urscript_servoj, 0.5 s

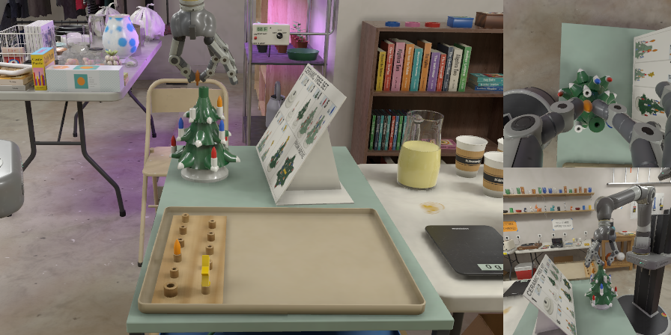R joints -41 19 -32 90 2 76 1, 611 215 268, 12 23 -97, 94 -33 4, 8, tips 0 -16 175, 30 96 176, 0 15 177, -30 95 176. Torso joints 674. Base. Camera 193 -1164 555, 36 86 -36, 92 -38 2
servoj([-0.7242, 0.3389, -0.5575, 1.5795, 0.0408, 1.3332, 0.0163])
rq_move(242)
set_thumb([0.000, -0.016, 0.175])
set_index([0.030, 0.096, 0.176])
set_middle([0.000, 0.015, 0.177])
set_ring([-0.030, 0.095, 0.176])
set_torso([0.674])
set_base([0.000, 0.000, 0.0000])

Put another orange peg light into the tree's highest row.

servoj([-0.7115, 0.3724, -0.5378, 1.6247, 0.1082, 1.2337, 0.0093])
rq_move(255)
set_thumb([0.000, -0.010, 0.173])
set_middle([0.000, 0.005, 0.173])
set_base([0.000, 0.000, -0.0005])
